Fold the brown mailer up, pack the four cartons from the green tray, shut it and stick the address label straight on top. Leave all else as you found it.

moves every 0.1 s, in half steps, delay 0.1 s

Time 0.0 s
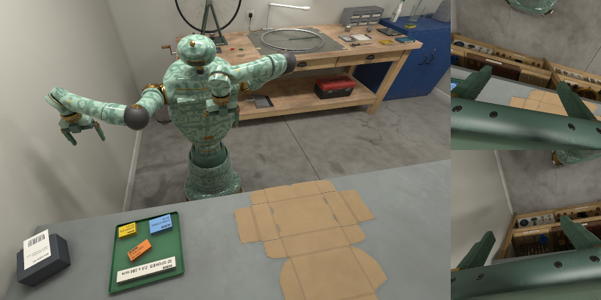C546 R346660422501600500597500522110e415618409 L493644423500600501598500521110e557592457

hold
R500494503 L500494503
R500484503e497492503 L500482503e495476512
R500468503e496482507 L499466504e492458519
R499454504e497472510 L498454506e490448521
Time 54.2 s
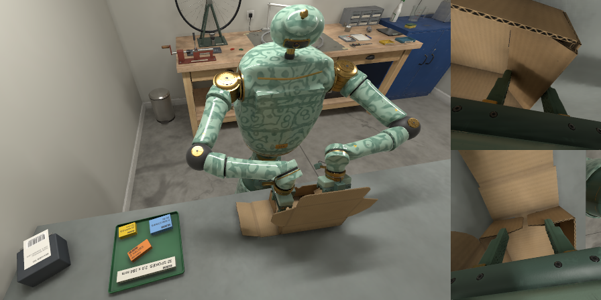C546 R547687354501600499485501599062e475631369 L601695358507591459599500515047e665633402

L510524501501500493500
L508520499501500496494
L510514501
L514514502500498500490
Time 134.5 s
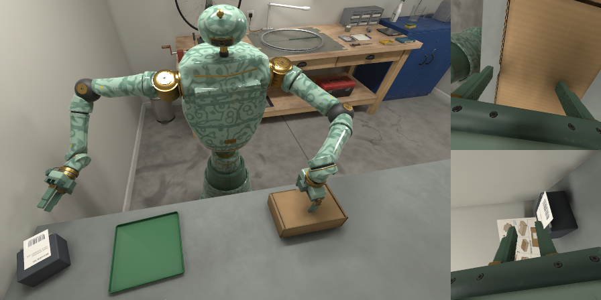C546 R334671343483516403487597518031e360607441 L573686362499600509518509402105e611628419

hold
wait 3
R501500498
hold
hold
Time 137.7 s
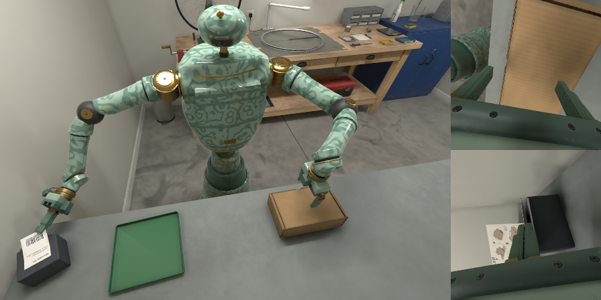C546 R332683327483516403487597518000e365619422 L573676362498599511518511402099e612622418

R570420523501498498500 L498444480494482498500
R615460516501494498500 L498464469493472496483
R638488510498492499500 L497482461491468495500
R641500510498492499500 L497492461490468494484
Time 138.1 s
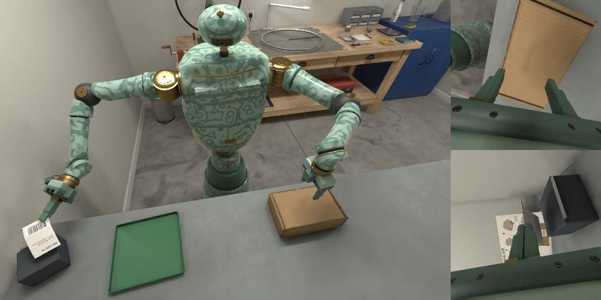C546 R346668331484516403487597519000e361609437 L572666358499600507530507405066e611616416

R641500513500494500500 L496492462490468494500
R640500514499494502500 L496492462490468494483
R641502513500494500500 L498494462490468494500
R643504511500494500500 L498494462490466494484
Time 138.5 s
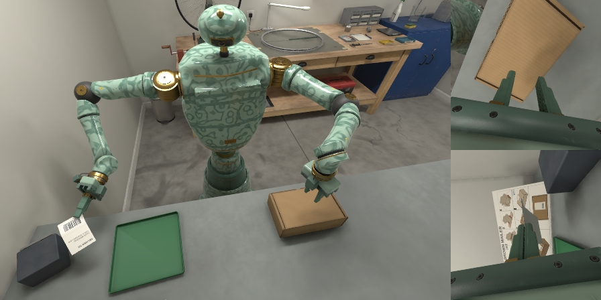C546 R375667334488516402486597517000e361608437 L572665350503600500552499414033e607614412

R643502511500492500500 L497494463490468494500
R641500513500492500500 L496494465490468494491
R640500514500494500500 L496494468491472495500
R641500513498494499500e537538410 L499494473493478496494
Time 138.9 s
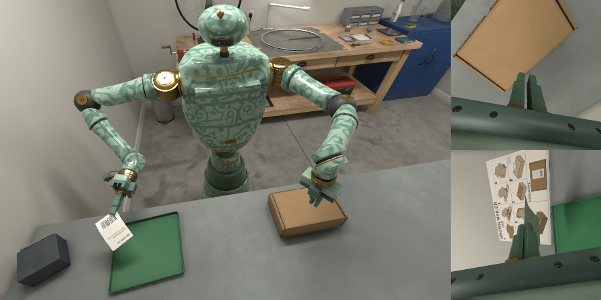C546 R404668337493516402485597517000e363613427 L571664342508600495570491430006e602612408

R641500513498494499500e550542401 L500496482494482498500
R641498513499494502500e562552403 L499496486495488496500
R640502514499494502500 L501498493497494497500
R640500514500494500500
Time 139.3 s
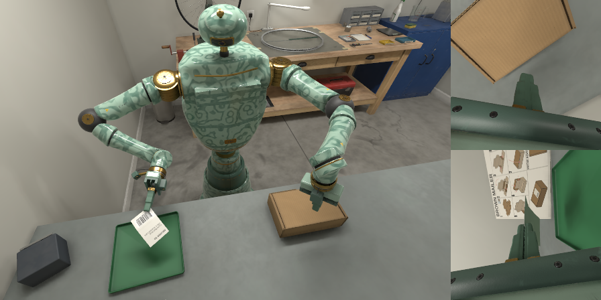C546 R433668341496516401485597516000e373623408 L571663337511599492579486440000e598611406

R640498514500494500500e596572427
R642500516500494500500e604570436
R642500516500494500500e612570448
R639500516500494500500e619568462 L499500502
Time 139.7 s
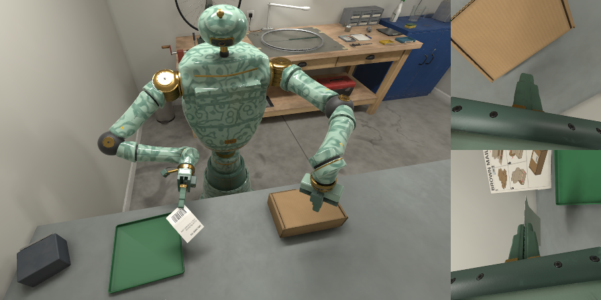C546 R462668344501516401484597516000e392638392 L571663337512599492579486441000e598611406

R639500516498494499500e621560472
R642498516498494499500e626550481
R639498516500494500500e627538490
R638500517500492500500e626526494
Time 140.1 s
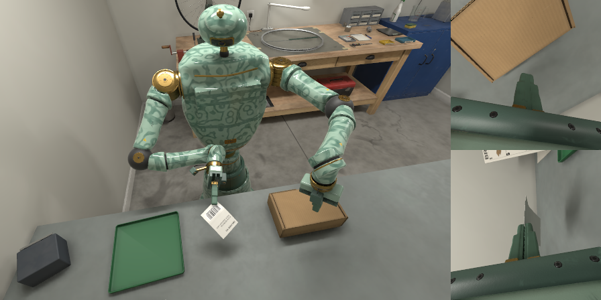C546 R492668347504516401484598515000e418651386 L571663337512599492579486441000e598611406

R639500516500492500500e626516500
R639498516500492500500e627504505
R639498516500492500500e627492511
R635500515e623482516
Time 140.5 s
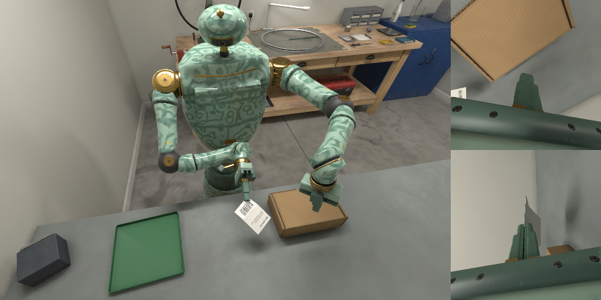C546 R521667350508516402482597514000e445655386 L571663337512599492579486441000e598611406

R619498512498494499500
R599498510
R573498507500494500500
R551498504
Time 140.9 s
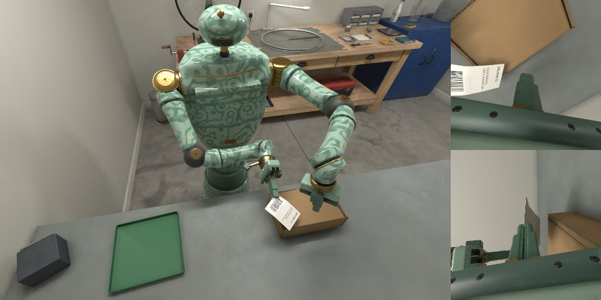C546 R546667353511515402482598513000e469652391 L571663337511599492579486441000e598611406

R527500502501496498500
R508500499
hold
hold
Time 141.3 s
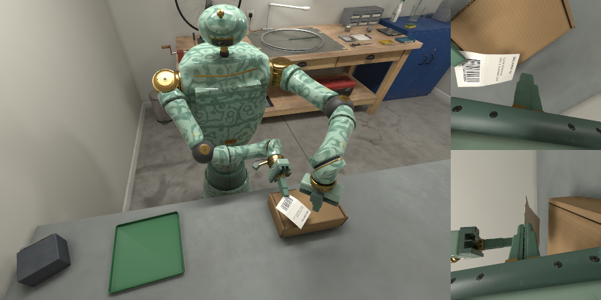C546 R553667354513516402482597514000e475650393 L571663337511599492579486441000e598611406

hold
hold
R499500502
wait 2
R499500502
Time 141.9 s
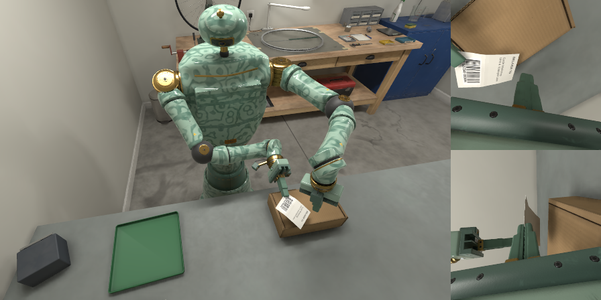C546 R553667354513516402482597514000e475650393 L571663337511599492579486441000e598611406

hold
hold
B499501499
B498503497
B497508493
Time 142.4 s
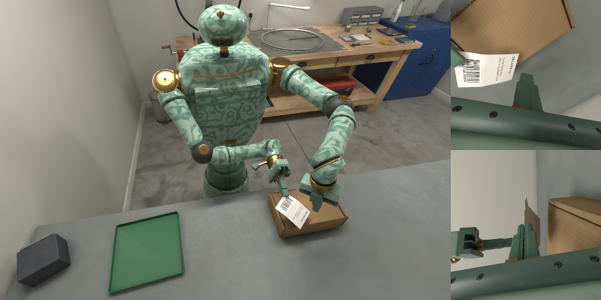C546 R553668354513516402482597514000e475650393 L571663337511599492579486441000e598611406

B496512489
B495517485
B493521481
B492525477
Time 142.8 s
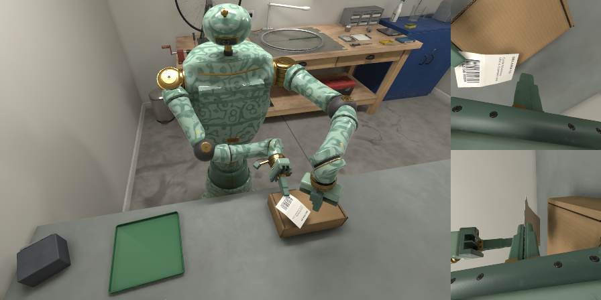C546 R554668355509516402483597514000e477650396 L571663337511599491577486438000e600611405

B491529473
B490532470
B488536467
B488539465
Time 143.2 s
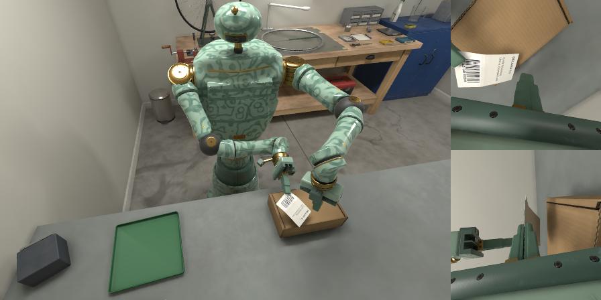C546 R555668357501516401484597516000e482650404 L571663338510599490572486432000e606611403

B487542462
B486544460
B486546458
B485548456
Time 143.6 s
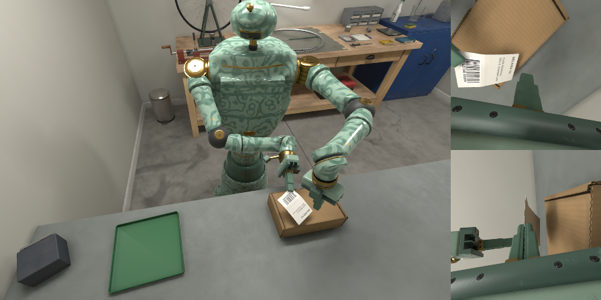C546 R559668360490516402486597517000e490650414 L572663339509599489564486424000e613611400

B485549455
B485551454
B484552454
B484552454
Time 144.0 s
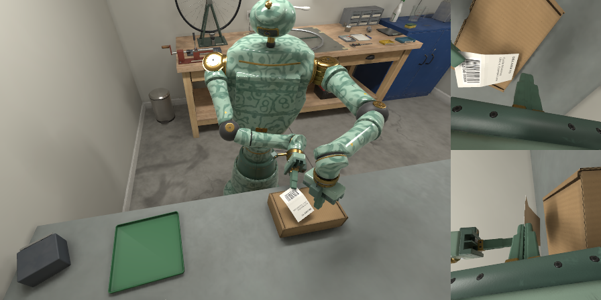C546 R562668362478516404488597519000e501650425 L573663340508599488553486417000e622611395

B485551454
B485550454
B485549455
B485548456
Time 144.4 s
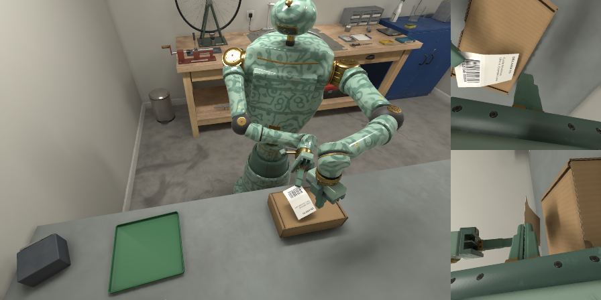C546 R567668364465516408491597520000e515650435 L574663340506599487542486410000e630611389

B486547458
B486545460
B487542462
B488539464
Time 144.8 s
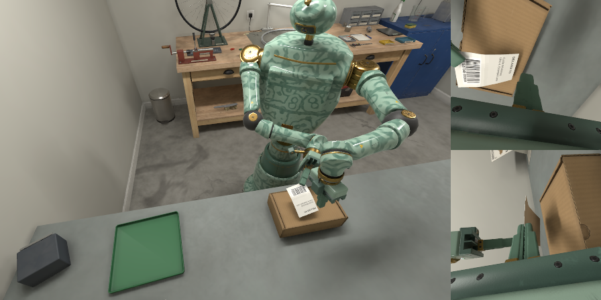C546 R571668365454516413493597521000e528650442 L576663341504599486530486406000e637611382

B489536467
B489532470
B490528474
L499498502 B492525478
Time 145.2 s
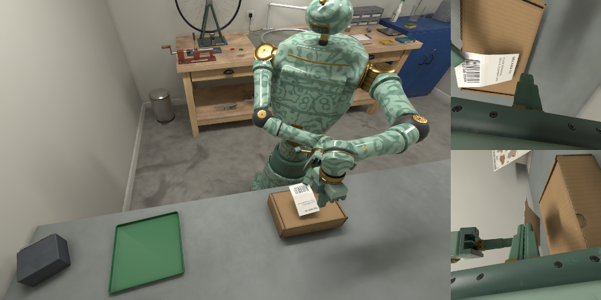C546 R574668366446516417495597522000e539650446 L576663341503599486521486403000e642611376

B493521481
B494517484
B496513488
B498509492
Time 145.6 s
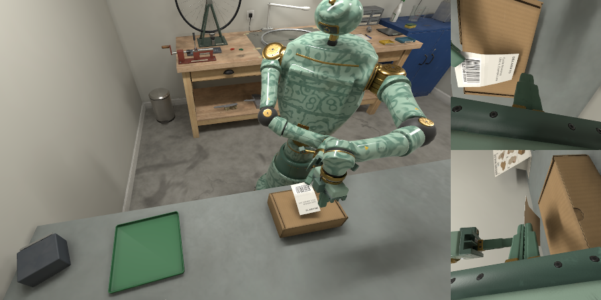C546 R576668366442516420497597522000e546650449 L577663341502599486516486402000e644611373

hold
hold
hold
hold
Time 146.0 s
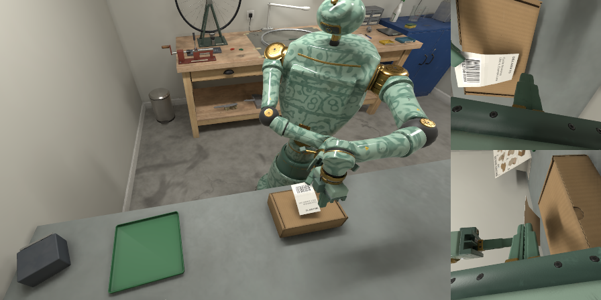C546 R576668366441516421497597522000e548650449 L577663341502599486515486402000e645611371

hold
hold
hold
R518510494498494512500 L500506503
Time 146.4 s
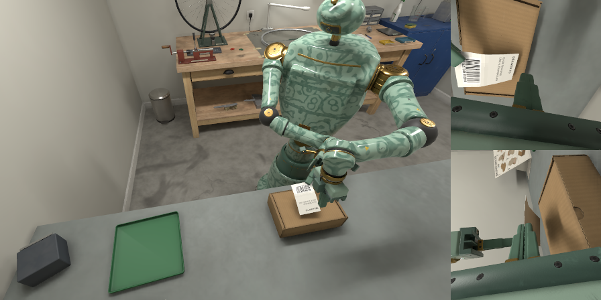C546 R576668366441516421497597522000e547650449 L577663341502599486515486402000e645611371

R533520489496490523500 L499514504503500500500
R526524491496490523500 L500526506504500501500
R510524498497494519500 L499534507506498502500
R500526503 L498542509507498501500
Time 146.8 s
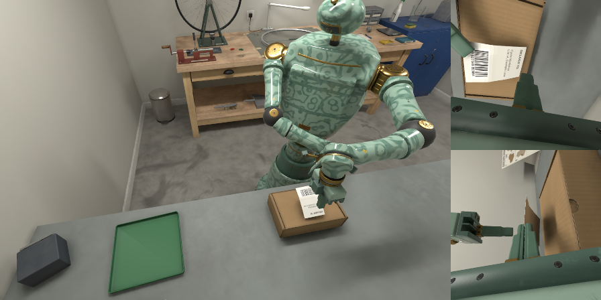C546 R581672364444506418483597519000e552650448 L577667342502599488515488402000e644613372

R500526503500498500500 L498546512509498502500
R499526504504500493500 L498548512509500502500
R499524507506502490500 L501548508509500502500
R499522507509504487500 L499546510507498501500
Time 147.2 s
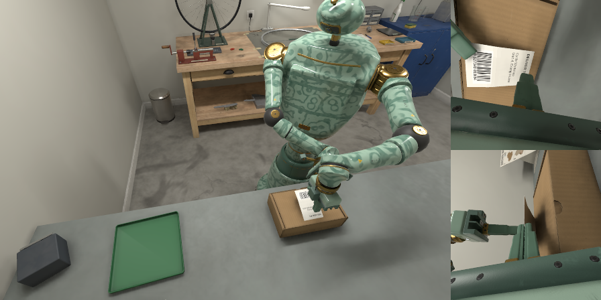C546 R581677365444507418483596520000e553651449 L576677344501600494516494402000e644618372

R499520507512504486500 L499542510507498501500
R500514506512504486500 L498534509506500502500
R500508503512504489500e500496497 L498526506504500501500
Re501494496 L499518504
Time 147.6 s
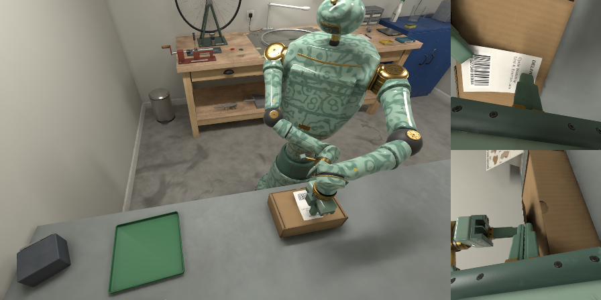C546 R580681366443519420493596528000e553653450 L576685346500600499517499401000e643623373

L500512503
L502510501
R500500500 L502512501
hold
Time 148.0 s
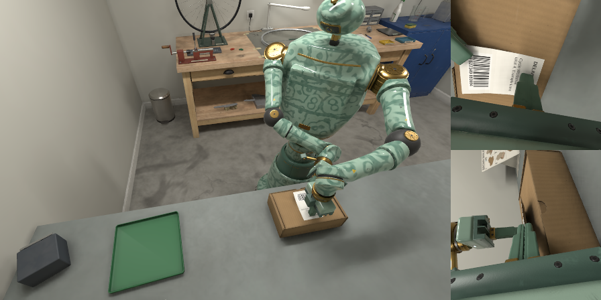C546 R580681366443522421494595530000e553652449 L576687346500600500517500402000e642624374

hold
hold
R500500500500500500513
hold
hold
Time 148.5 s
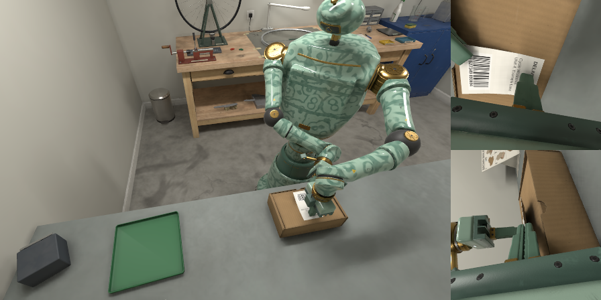C546 R580682366443522421494595530013e553652449 L576687346500600500517500402000e642625374

hold
R505496507500500500503
R514494520
R524490531501500498504 L502504501
